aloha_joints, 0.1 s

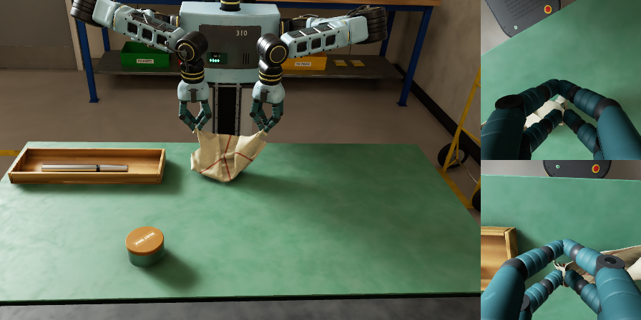R joints 124 35 -115 114 117 -77 -25, 398 -102 128, -4 1 -100, -5 100 2, 0, tips 18 -2 131, 19 6 133, -19 11 131, -19 -4 131. L joints 116 37 -106 114 -69 83 136, 396 101 127, -4 0 -100, 44 90 -2, 0, tips 18 2 131, 19 -7 133, -19 -5 132, -19 9 132. Torso joints 656. Base. Camera 1448 -42 706, -83 6 -56, 4 100 4
[2.031, 0.647, -1.858, 1.984, -1.200, 1.446, 2.368, 0.00, 0.018, 0.002, 0.131, 0.019, -0.007, 0.133, -0.019, -0.005, 0.132, -0.019, 0.009, 0.132, 2.169, 0.619, -2.008, 1.981, 2.038, -1.339, -0.429, 0.00, 0.018, -0.002, 0.131, 0.019, 0.006, 0.133, -0.019, 0.011, 0.131, -0.019, -0.004, 0.131, 0.656, 0.000, 0.000, 0.000]

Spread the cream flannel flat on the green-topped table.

[2.050, 0.698, -1.826, 1.994, -1.190, 1.495, 2.192, 0.00, 0.018, -0.029, 0.107, 0.019, 0.039, 0.090, -0.019, 0.039, 0.091, -0.019, -0.038, 0.091, 2.170, 0.641, -1.958, 1.976, 2.041, -1.400, -0.633, 0.01, 0.019, 0.029, 0.107, 0.019, -0.041, 0.089, -0.019, -0.032, 0.095, -0.019, 0.037, 0.092, 0.656, 0.000, 0.000, 0.000]
